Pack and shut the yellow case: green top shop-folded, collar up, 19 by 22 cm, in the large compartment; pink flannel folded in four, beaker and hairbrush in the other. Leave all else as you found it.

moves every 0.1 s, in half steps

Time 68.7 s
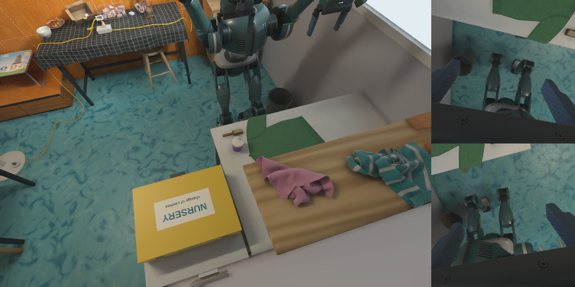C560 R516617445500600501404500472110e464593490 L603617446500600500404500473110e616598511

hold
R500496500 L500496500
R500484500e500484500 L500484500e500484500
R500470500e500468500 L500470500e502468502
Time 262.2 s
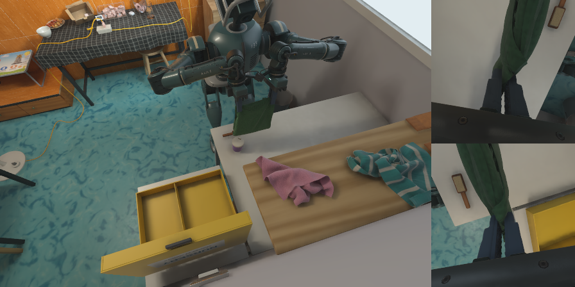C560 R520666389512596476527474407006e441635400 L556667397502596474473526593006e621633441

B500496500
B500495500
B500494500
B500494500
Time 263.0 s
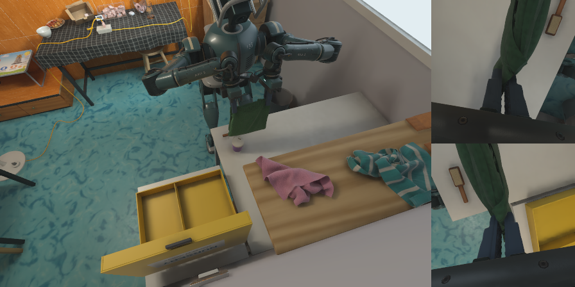C560 R514666387512596476526474407006e436634398 L550667396502596474473526593006e616633440

B500491500
B500490500
B500490500
B500490501
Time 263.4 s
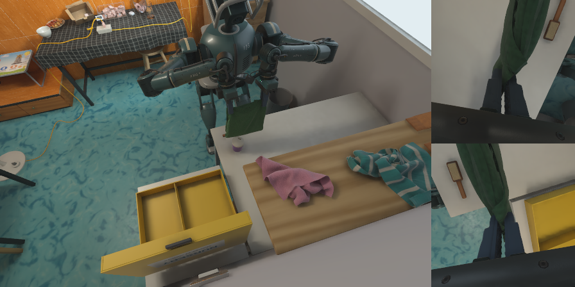C560 R510666386512596476527474407006e432634397 L546667395502596474473526593006e612633439

B500490501
B500489500
B500489500
B500490500
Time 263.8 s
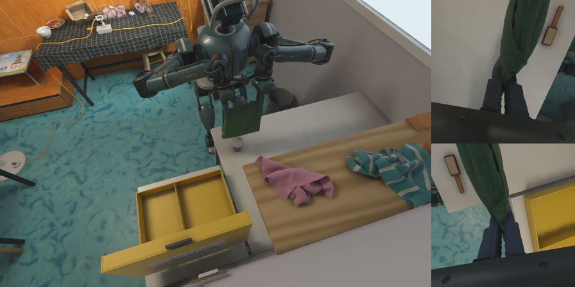C560 R505666385512596476527474407006e427634396 L541667393502596474473526593006e608633438

B500490500
B500490500
B500490500
B500490500
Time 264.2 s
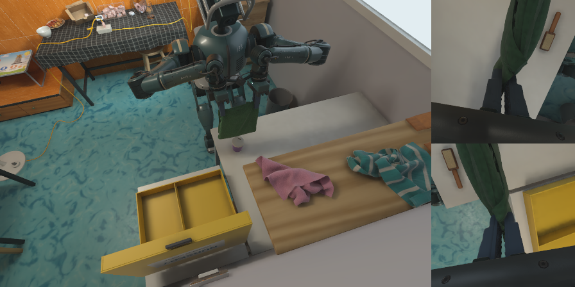C560 R502666384512596476527474407006e423635395 L538667392502596474473526593006e603633436

B500491500
B500492500
B500492500
B500492500
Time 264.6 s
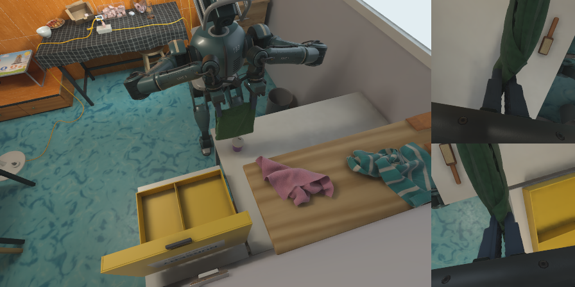C560 R498666382512596476527474407006e419635393 L534667391502596474473526593006e600633435

B500493500
B500494500
B500495500
B500496500
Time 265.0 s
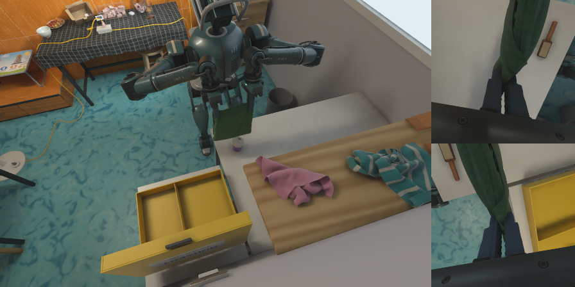C560 R495666382512596476527474407006e417635393 L531667391502596474473526593006e597633434

B500497500
B500498500
hold
hold
hold
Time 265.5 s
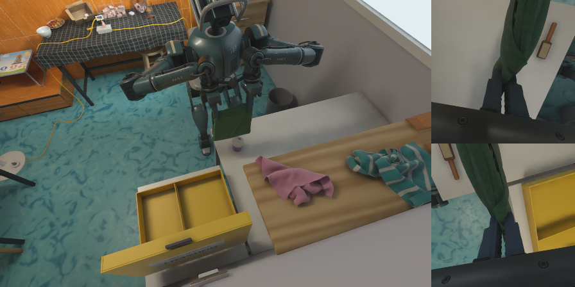C560 R495666382512596476527474407006e416635392 L531667390502596474473526593006e596633434

hold
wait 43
B495495500
B488486499
B481479498
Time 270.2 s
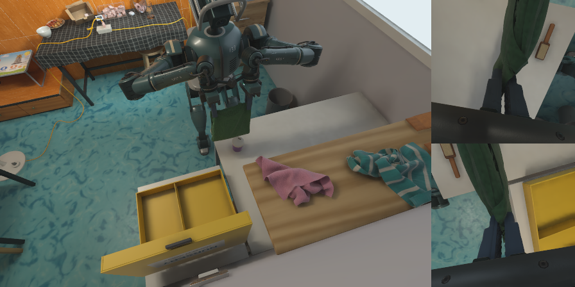C560 R492666383512596476527474407006e413635394 L528667392502596474473526593006e593634436

B479478498
B482481499
B490489499
B497496500
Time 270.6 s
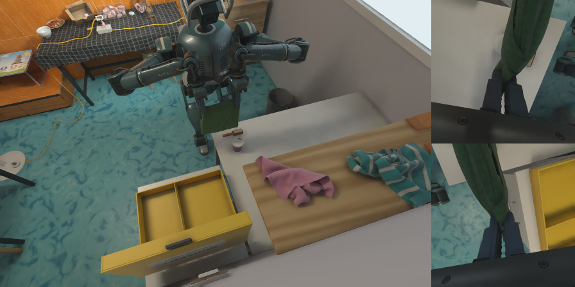C560 R481666388512596476526474407006e402635399 L517667397502596473474526593006e583633440

B501497500
B501493500
B500487500
B500482500
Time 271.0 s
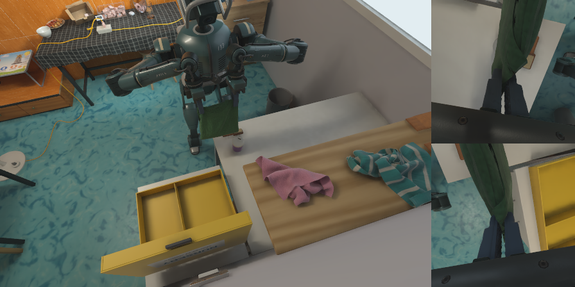C560 R478666387512596476526474407006e399634398 L514667396502596474474526593006e580633439

B500478500
B500475500
B500472501
B500470501
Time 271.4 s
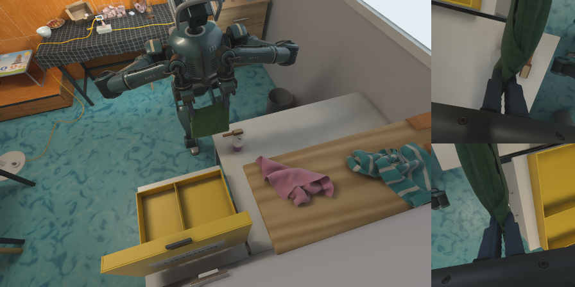C560 R468666384512596476526474407006e389634395 L504667393502596474474526593006e570634436

B500468500
B500466500
B500464501
B500463501
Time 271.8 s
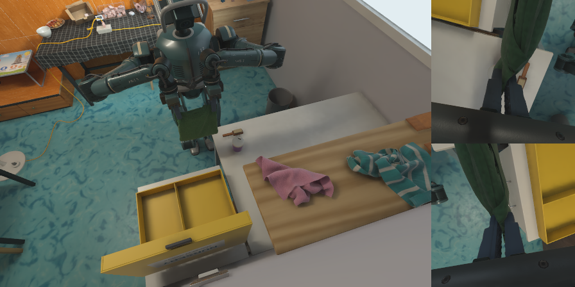C560 R453666380512596476526474407006e375634391 L489667389502596474474526593006e555634432

B500463500
B500464500
B500465500
B500466501
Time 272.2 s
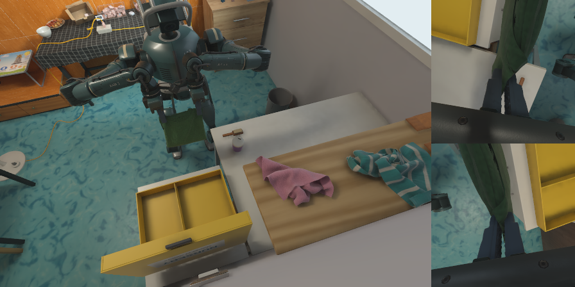C560 R438666376512596476526474407006e359635387 L474667384502596474474526593006e539633428

B500467501
B500470500
B500473500
B500477500
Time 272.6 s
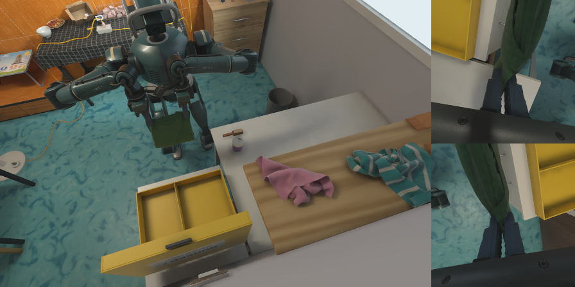C560 R425666372512596476527474407006e346635383 L461667381502596474473526593006e526633424

B500480500
B500484500
B500488501
B500493500
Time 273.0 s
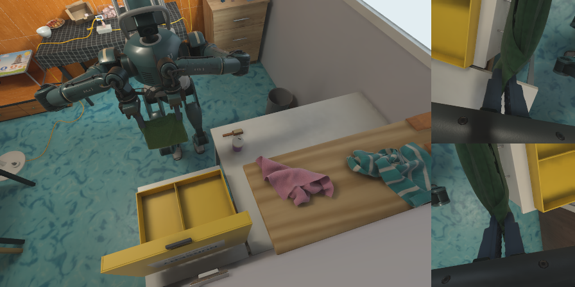C560 R418666370512596476527474407006e339635381 L454667379502596474473526593006e519633423

hold
B505496500
B515488501
B526480500
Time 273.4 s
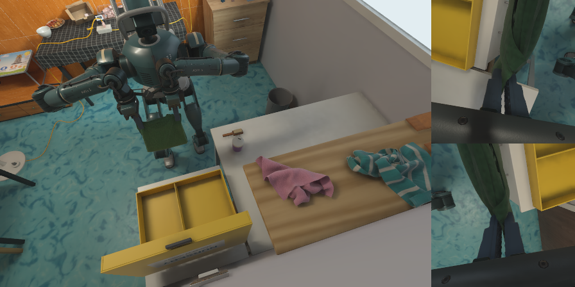C560 R416666367512596476527473407006e337634377 L452667376502596473473526593006e517633419

B533474500
B536472500
B535473501
B529477500
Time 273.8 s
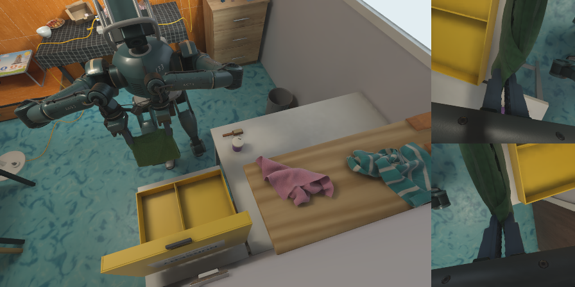C560 R409666348512596476527474407006e330634359 L445667357502596474473526593006e510633401

B520484500
B509493500
B508499500
B520501500
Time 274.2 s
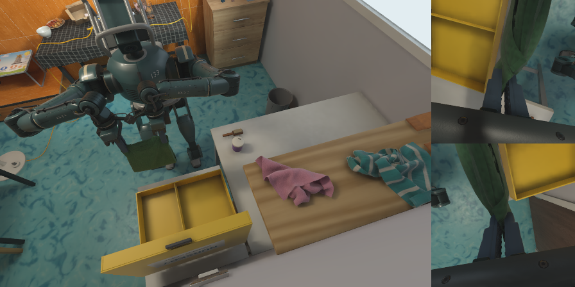C560 R406666341512596476527474407006e327635352 L442667350502596474473526593006e508633394

B536501499
B547500499
B550500499
B546500499
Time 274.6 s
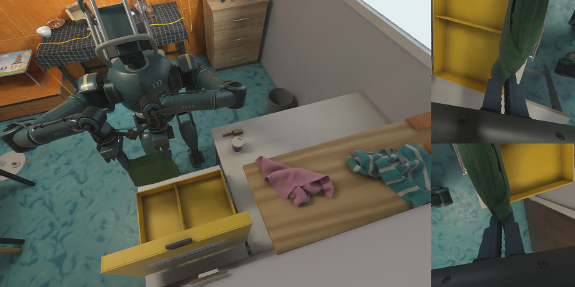C560 R412666323512596476526474407006e333635334 L448667332502596474473526593006e513633376

B534499500
B518499500
hold
hold
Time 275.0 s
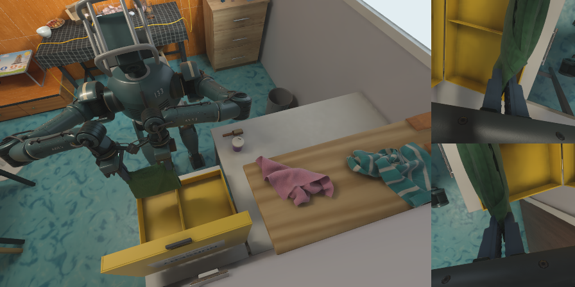C560 R414666313512596476526474407006e335635325 L450667322502596474474526593006e516634366

hold
hold
hold
hold
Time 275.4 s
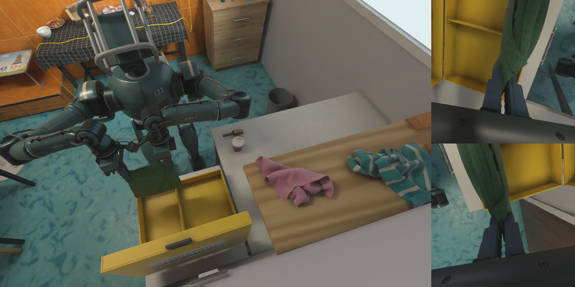C560 R414666314512596476526474407006e335635325 L450667323502596474474526593006e515633367

hold
hold
hold
hold
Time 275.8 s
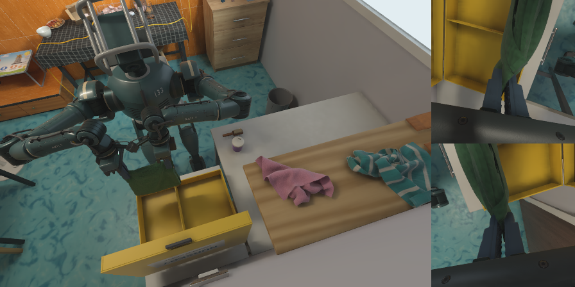C560 R414666314512596476526474407006e335634325 L450667323502596474474526593006e515633367

hold
hold
hold
hold
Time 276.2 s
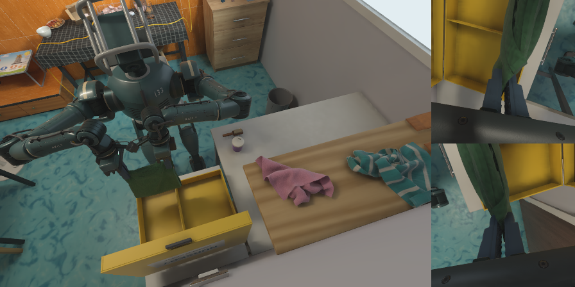C560 R414666314512596476526474407006e335635325 L450667323502596474474526593006e515633367

hold
hold
hold
hold
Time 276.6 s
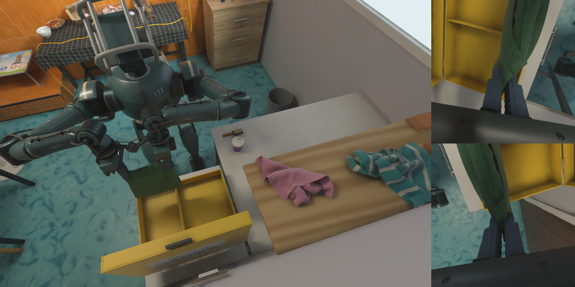C560 R414666314512596476526474407006e335635325 L450667323502596474474526593006e515633367

hold
hold
hold
hold
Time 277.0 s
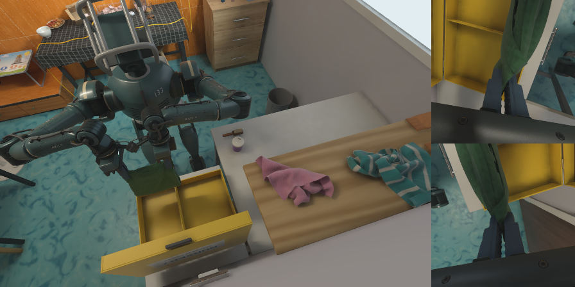C560 R414666314512596476526474407006e335635325 L450667323502596474474526593006e515633367

hold
hold
hold
hold
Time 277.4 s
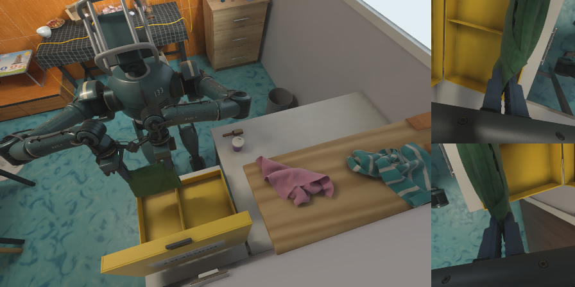C560 R414666314512596476526474407006e335635325 L450667323502596474474526593006e515633367

hold
hold
hold
hold
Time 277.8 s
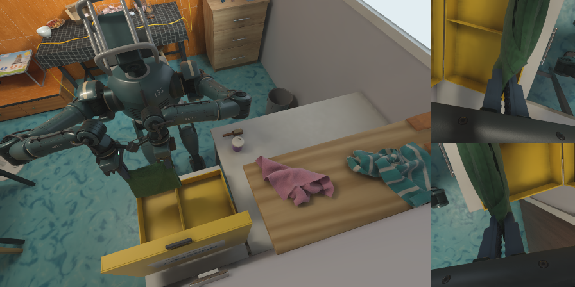C560 R414666314512596476526474407006e335635325 L450667323502596474474526593006e515633367

hold
hold
hold
hold
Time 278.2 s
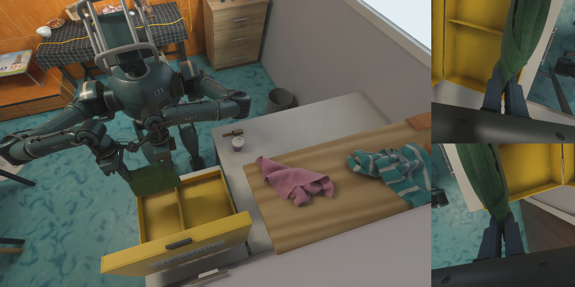C560 R414666314512596476526474407006e335635325 L450667323502596474474526593006e515633367

hold
hold
hold
hold
